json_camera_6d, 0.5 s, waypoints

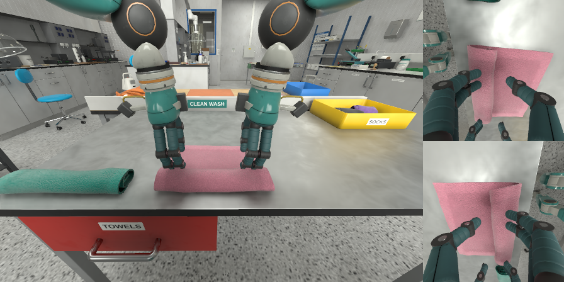R 80 30 335, -10 84 54, 0 54 -84, 42, tips 0 -31 145, 12 29 147, -12 29 147. L -75 30 336, 11 84 53, 0 -54 84, 42, tips 0 31 145, 12 -29 146, -12 -29 147. Base. Head 0 30. Camera 1063, 0 -87 -50
{"right": {"position": [0.080, 0.030, 0.335], "rotation": [0.995, 0.085, 0.058, 0.003, 0.539, -0.842], "gripper": 0.042, "thumb": [0.000, -0.031, 0.145], "index": [0.012, 0.029, 0.147], "middle": [-0.012, 0.029, 0.147]}, "left": {"position": [-0.075, 0.030, 0.336], "rotation": [-0.994, 0.094, 0.057, -0.002, -0.535, 0.845], "gripper": 0.042, "thumb": [0.000, 0.031, 0.145], "index": [0.012, -0.029, 0.146], "middle": [-0.012, -0.029, 0.147]}, "base": [0.000, 0.000, 0.000], "head": [0.000, 0.524]}

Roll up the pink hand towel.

{"right": {"position": [0.080, 0.029, 0.332], "rotation": [0.995, 0.083, 0.059, 0.003, 0.550, -0.835], "gripper": 0.044, "thumb": [0.000, -0.033, 0.145], "index": [0.012, 0.031, 0.147], "middle": [-0.012, 0.031, 0.147]}, "left": {"position": [-0.075, 0.028, 0.333], "rotation": [-0.994, 0.094, 0.058, -0.003, -0.546, 0.838], "gripper": 0.044, "thumb": [0.000, 0.033, 0.145], "index": [0.012, -0.031, 0.146], "middle": [-0.012, -0.032, 0.147]}, "base": [0.000, 0.000, 0.000], "head": [0.000, 0.525]}
